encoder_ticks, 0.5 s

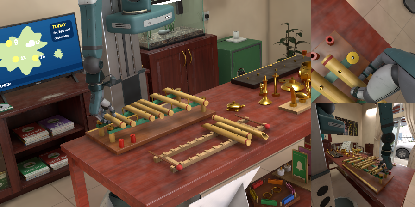R joints 74 64 104 12 31, 206 -386 881, 15 58 -80, -20 -77 -60, 8, tips 17 30 124, 16 62 126, 7 45 62. Torso joints 857. Base. Camera 1426 -1499 1551, -61 70 -36, 77 63 -10
2884,2779,3228,2184,2401,8,17,30,124,16,62,126,7,45,62,857,0,0,2048

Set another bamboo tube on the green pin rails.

2884,2788,3225,2178,2402,0,18,40,121,17,51,122,7,45,62,857,0,0,2048
